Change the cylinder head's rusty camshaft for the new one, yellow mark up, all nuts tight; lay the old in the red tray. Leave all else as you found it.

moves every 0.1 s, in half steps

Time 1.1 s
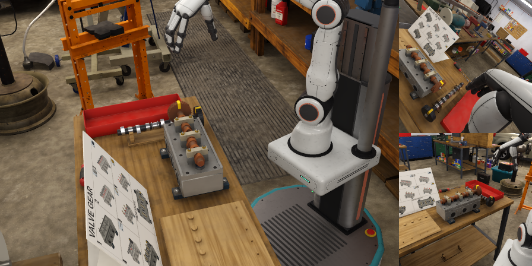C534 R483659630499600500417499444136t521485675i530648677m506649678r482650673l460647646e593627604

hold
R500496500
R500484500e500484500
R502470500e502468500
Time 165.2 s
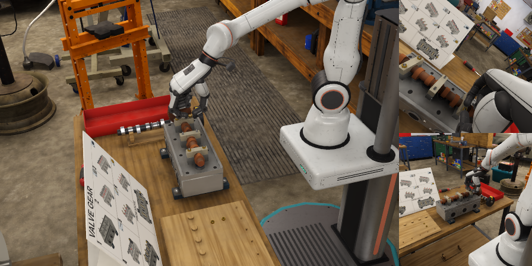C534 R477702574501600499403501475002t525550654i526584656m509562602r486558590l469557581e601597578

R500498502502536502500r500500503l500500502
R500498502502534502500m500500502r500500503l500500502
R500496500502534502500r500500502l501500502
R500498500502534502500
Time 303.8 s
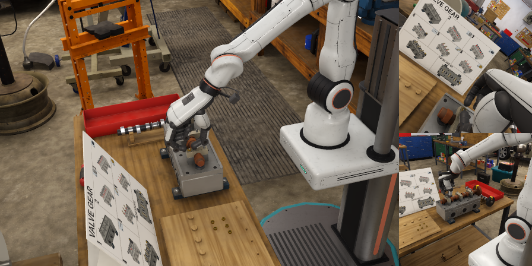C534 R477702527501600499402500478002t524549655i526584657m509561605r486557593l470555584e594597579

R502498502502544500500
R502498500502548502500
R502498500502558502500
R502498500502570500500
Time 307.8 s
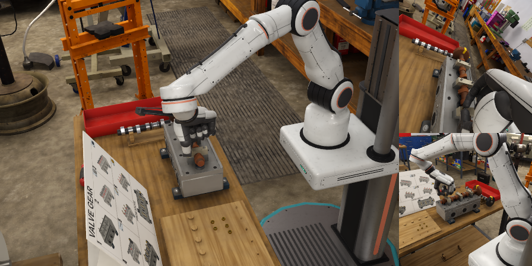C534 R478702526501600498521501598000t524554655i526579657m509562596r486558586l469558577e558608553

R502502502502402502500t501509496i501491496m500501497r499501497l500500498
R502502502500404500500
R500502502500408500500t502510495i502490495m500500497r499501497l500501498
R500500502500412502500
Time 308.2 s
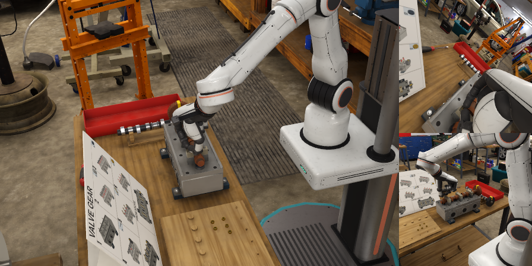C534 R478702527502600500442501581000t524554655i526579657m509563593r485559582l469558575e574600564

R500500502500416502500t502511494i502489494m500501498r500502498l501501498
R498500502498416502500
R498500502498418502500
R498498502498426502500i502489495m500500498r500501498l500500499
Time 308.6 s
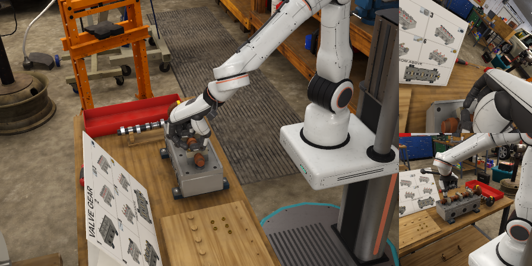C534 R477702527501600501405501531000t524554655i526579657m509564591r486561581l469559573e587597575

R498500502498434500500
R498500502498442502500
R498500502498452502500
R500500500498458502500
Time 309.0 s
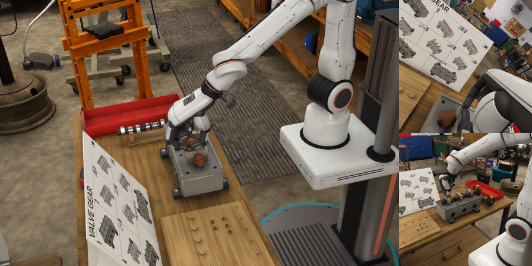C534 R477702527501600501401501486000t524553655i526578657m509564589r486561579l469559572e593597579

R500500500498462500500
R500500500498466500500
R500502500498466500500
R500500500498466500500
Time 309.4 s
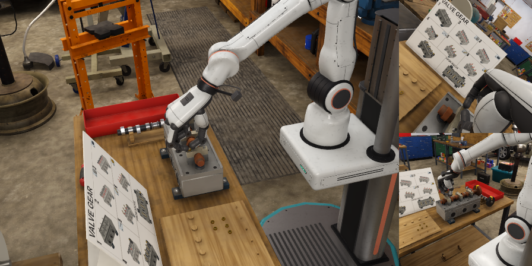C534 R477702527500600501409501459000t524553655i526578657m509564589r486561579l469559572e593597579

R500500500498466500500
R500500500498464500500
R500500500500460500500
R500500500500456500500
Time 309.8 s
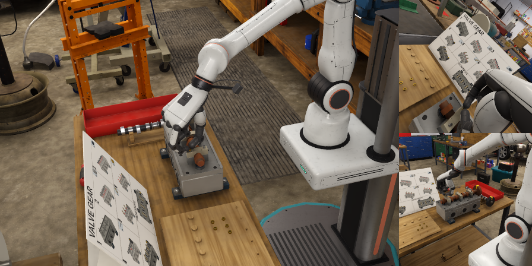C534 R476702526500600501424500435000t524553655i526578657m509564589r486561579l469559572e589597578

R500500500498450500500
R500500500498444500500
R500502500498436498500
R500502500500426498500
